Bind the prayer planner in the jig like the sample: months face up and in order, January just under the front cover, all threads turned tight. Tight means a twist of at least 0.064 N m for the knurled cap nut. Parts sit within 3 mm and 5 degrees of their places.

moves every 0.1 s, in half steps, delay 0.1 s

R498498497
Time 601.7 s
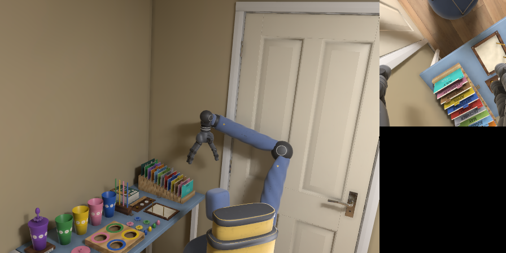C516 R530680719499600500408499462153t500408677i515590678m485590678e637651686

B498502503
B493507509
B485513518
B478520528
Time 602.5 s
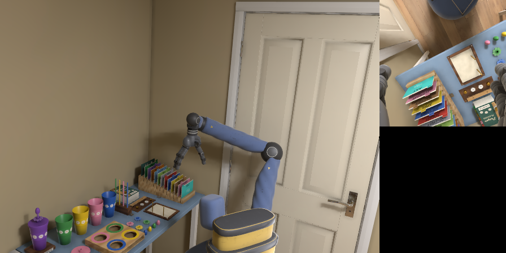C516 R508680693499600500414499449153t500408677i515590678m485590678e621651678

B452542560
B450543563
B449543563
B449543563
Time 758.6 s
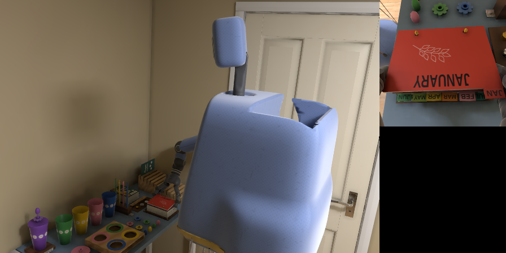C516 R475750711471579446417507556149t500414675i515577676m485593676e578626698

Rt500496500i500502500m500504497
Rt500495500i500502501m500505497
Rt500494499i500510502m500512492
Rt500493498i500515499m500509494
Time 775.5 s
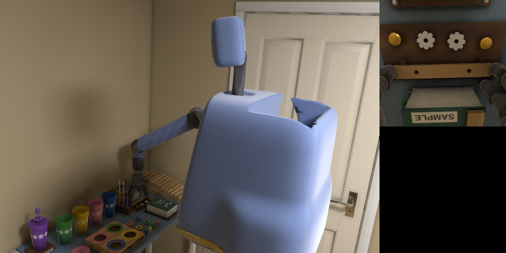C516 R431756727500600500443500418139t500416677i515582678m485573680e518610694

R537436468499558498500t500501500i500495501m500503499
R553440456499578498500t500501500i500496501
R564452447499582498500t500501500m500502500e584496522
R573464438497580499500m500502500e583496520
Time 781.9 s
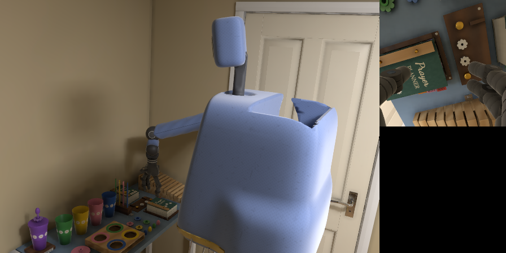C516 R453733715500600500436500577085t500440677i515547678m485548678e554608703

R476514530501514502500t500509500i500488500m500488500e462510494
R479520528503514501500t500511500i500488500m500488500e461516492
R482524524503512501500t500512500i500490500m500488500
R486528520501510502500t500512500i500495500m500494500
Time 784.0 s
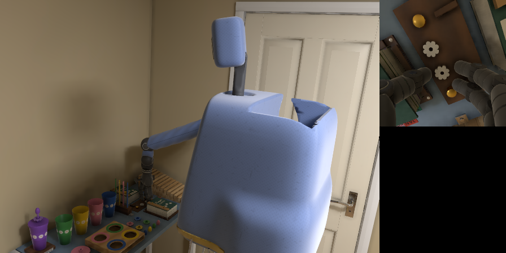C516 R445755726500600500449500586033t500472677i515527678m485526678e538620697

hold
hold
hold
Rt500504500i500495500m500495500
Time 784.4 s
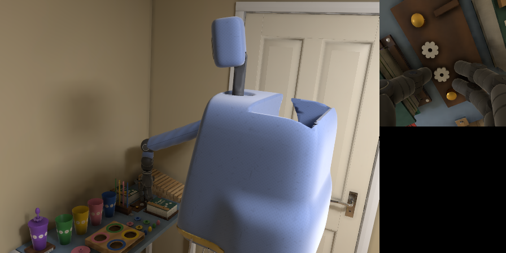C516 R445756726500600500449500586033t500472677i515527678m485526678e538620697

Rt500505500
Rt500505500i500494500m500494500
Rt500505500i500495500m500494500
Rt500505500i500495500m500495500
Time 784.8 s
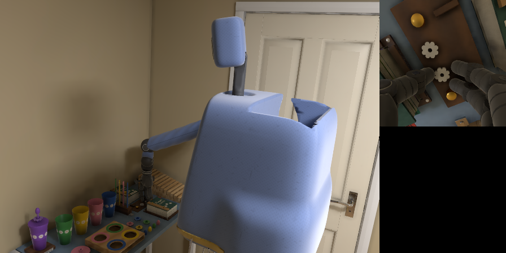C516 R445756726500600500449500586022t500477677i515521678m485521678e538620697

Rt500505500i500494500m500494500
Rt500505500i500494500m500494500
Rt500501500i500494500m500499500
Rt500502499i500498499m500498499
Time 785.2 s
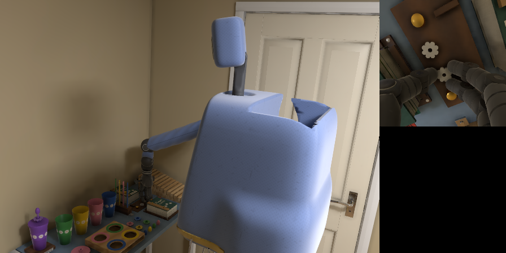C516 R445756726500600500449500586012t500481677i515516679m485516679e538620697

Rt500504498m500497498
hold
Rt500505499i500497499m500497499
Rt500504499
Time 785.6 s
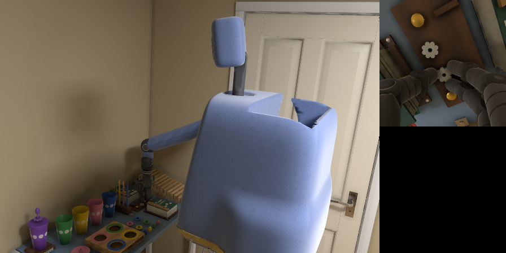C516 R445756726500600500449500586012t500481677i515516678m485515678e538620697

hold
hold
R502472495500496500500
R504444491500488500500e508470509
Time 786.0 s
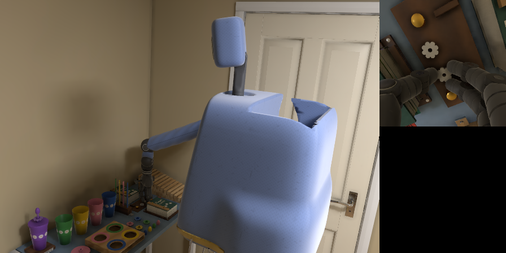C516 R445756726500600500449500586012t500482677i515515678m485516678e538620697

R512426481501458502500e523452517
R525422467500424500500e533446518
R538432453500406500500e538450518
R545450442500400500500e543458515
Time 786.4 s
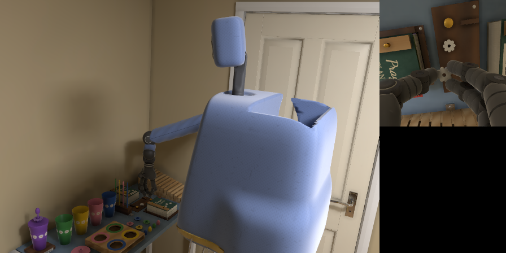C516 R448741721500600501419499559011t500482677i515515678m485515678e545610701

R552468434499398498500e543470510
R555482427497398499500e542474509
R554492425497398499500
R555500427499398498500
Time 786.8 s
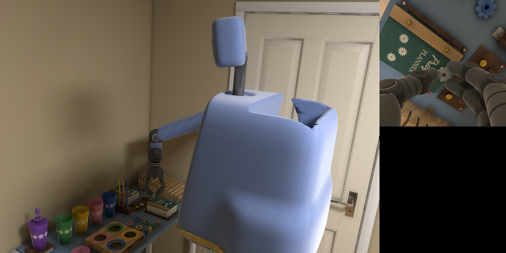C516 R460735706499600501401499485011t500482677i515515678m485515678e556601704

R550506435499400498500
R542510444497404499500e517490502
R532512459497426499500
R521510472498450501500
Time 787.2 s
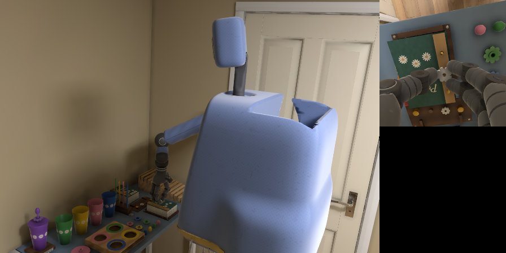C516 R470737694500600500437500422011t500482677i515515678m485515678e563598705

R510506485500476500500
R503498494
R501496497500500500500
hold
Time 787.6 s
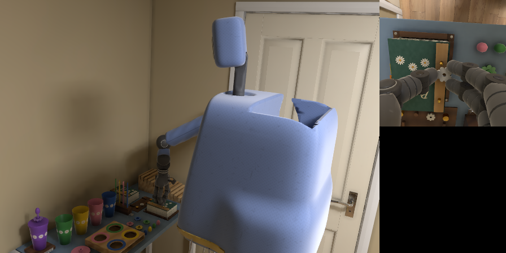C516 R472739691500600500450500413011t500482677i515515678m485515678e564598705

R502498496
R511502496
R521506497
R517508497
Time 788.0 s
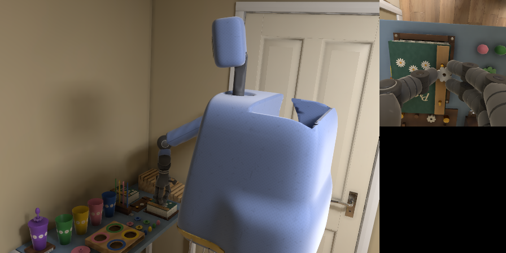C516 R473739691500600500450500413011t500482677i515515678m485515678e565599705

R505508497500500500500
R501508497
R501506497
R501506497
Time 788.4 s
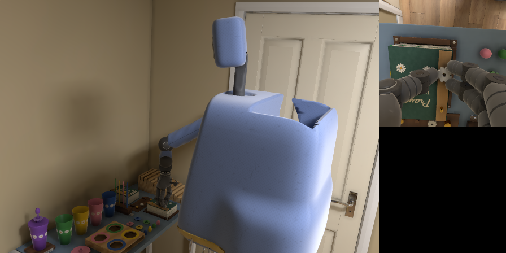C516 R475742691500600500450500413011t500482677i515515678m485515678e566600705

R501508497
hold
hold
hold
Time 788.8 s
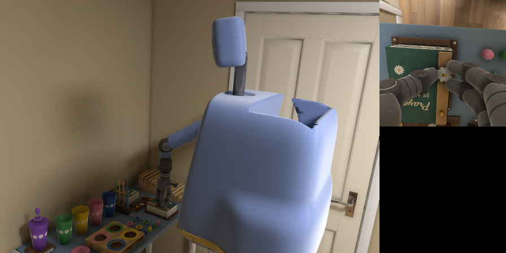C516 R475744691500600500450500413011t500482677i515515678m485515678e566601704

Rt500502500i500499500m500499500
R501494497t500501500i500499500m500499500
Rt500499500i500501500m500501500
R501492497500502500500t500497500i500503500m500503500
R496478500500514500500t500496500i500504500m500504500
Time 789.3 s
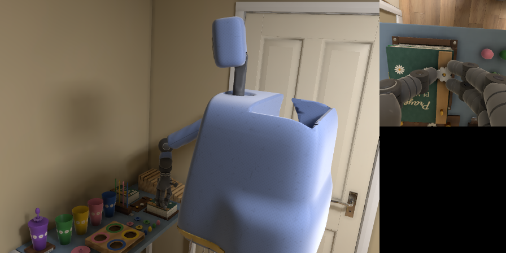C516 R475743691500600500450500413014t500480677i515516679m485516679e566600704

R487462505500530500500t500493500i500509500m500509500
R473464518500560500500t500493499i500509499m500509499e487492501
R460472527501586497500
R442476540501598497500i500503500m500503500
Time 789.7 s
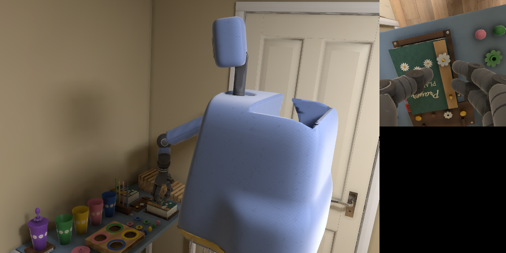C516 R471737694500600500424500435030t500473677i515525678m485525678e566599705

R428480548502604499500
R424488552502606499500e440520492
R423494555502604499500e428518490
R424508552502604499500e428530486
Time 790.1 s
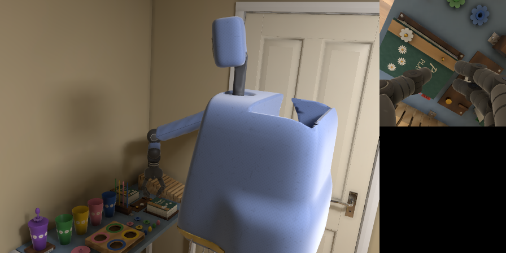C516 R457734704500600500400500499033t500472676i515527678m485527678e555602704

R432524546503602501500e430542482
R447544537503592501500e438550480
R462558526503576501500
R480558514503544501500
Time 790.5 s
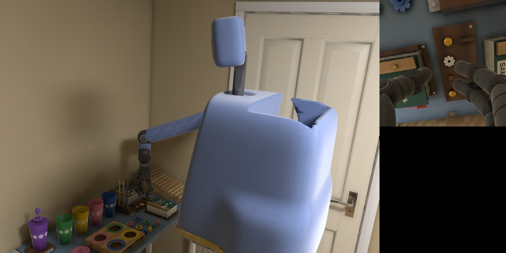C516 R442740715501600499427501568033t500472676i515527678m485527678e540609700

R493542504503516501500
R499522498
hold
hold
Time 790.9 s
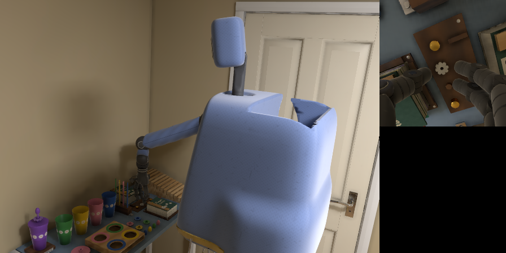C516 R439750717501600499443501582033t500472676i515527678m485527678e535616697

R501512497501498502500
R500530496502498503500
R500530496
R501518497
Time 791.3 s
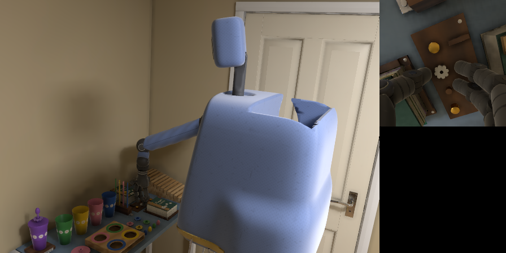C516 R439753717500600500442500581033t500472676i515527678m485527678e535618697

R501506497
hold
hold
Rt500504500i500495500m500495500
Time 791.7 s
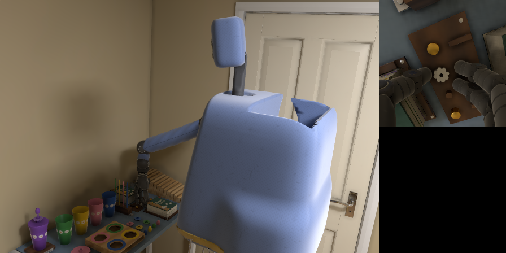C516 R439756717499600500442499581033t500472676i515527678m485527678e534620696

hold
Rt500504500i500495500m500495500
Rt500504500i500495500m500495500
Rt500504500i500495500m500495500
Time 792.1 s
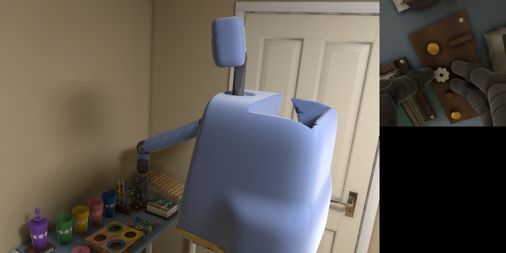C516 R439756717499600500442499581024t500476676i515522678m485522678e534620696

Rt500504500i500494500m500495500
Rt500504500i500494500m500495500
Rt500504500i500494500m500495500
Rt500499500i500494500m500495500
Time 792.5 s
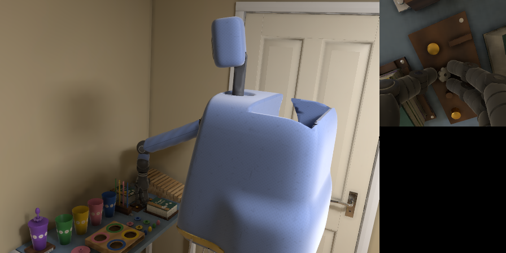C516 R439756717499600500442499581014t500480676i515516678m485517678e534620696

Rt500499500i500494500m500495500
Ri500499500m500495500
Ri500500499m500498500
Rt500503499i500496498m500498499
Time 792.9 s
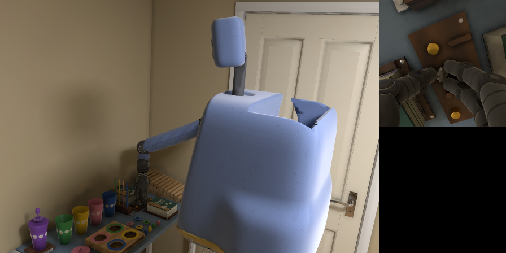C516 R439756717499600500442499581010t500479677i515511679m485511679e534620696

hold
Rt500503499
hold
hold
R502470496500490500500
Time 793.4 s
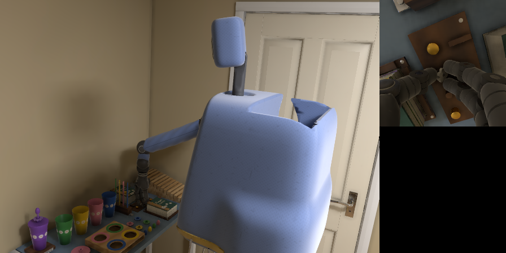C516 R439756717499600500442499581008t500481676i515510678m485512678e534620696

R505444493500474500500e501466511
R511434487500442500500m500498499e508452514
R519440477500412500500t500501500i500499500e511450515
R527450471500398500500t500503501i500499501m500497500
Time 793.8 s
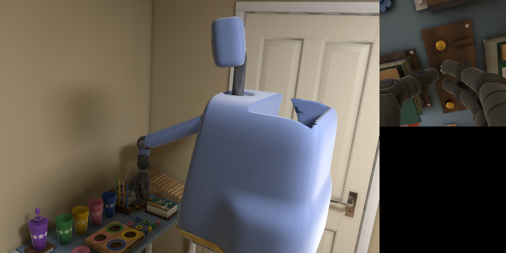C516 R440747716499600500425499566004t500482676i515508677m485510678e537613699

R531460466499394498500
R534470462499394498500t500504501
R534478462499394498500t500505500e516468507
R530486464499402498500t500505500e507472505
